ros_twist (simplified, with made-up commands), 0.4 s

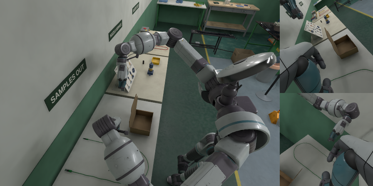R 644 -158 465, 0 0 -100, -1 100 0, 18, tips 24 31 134, 25 84 135, 8 54 93. L 644 139 349, -1 0 -100, -1 100 0, 18, tips 24 -31 134, 26 -85 135, 8 -54 93. Base. Camera 508 703 1166, 2 -76 -65, -100 -7 6

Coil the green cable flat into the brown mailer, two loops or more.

right_twist: {linear: {x: 0.002, y: 0.000, z: 0.001}, angular: {x: 0.00, y: 0.00, z: 0.00}}
right_gripper: {position: 0.018}
right_thumb: {thumb_x: 0.000, thumb_y: 0.000, thumb_z: 0.000}
right_index: {index_x: 0.000, index_y: 0.000, index_z: 0.000}
right_middle: {middle_x: 0.000, middle_y: 0.000, middle_z: 0.000}
left_twist: {linear: {x: 0.000, y: 0.000, z: 0.000}, angular: {x: 0.00, y: 0.00, z: 0.00}}
left_gripper: {position: 0.018}
left_thumb: {thumb_x: 0.000, thumb_y: 0.000, thumb_z: 0.000}
left_index: {index_x: 0.000, index_y: 0.000, index_z: 0.000}
left_middle: {middle_x: 0.000, middle_y: 0.000, middle_z: 0.000}
cmd_vel: {linear: {x: 0.226, y: -0.109}, angular: {z: -0.135}}
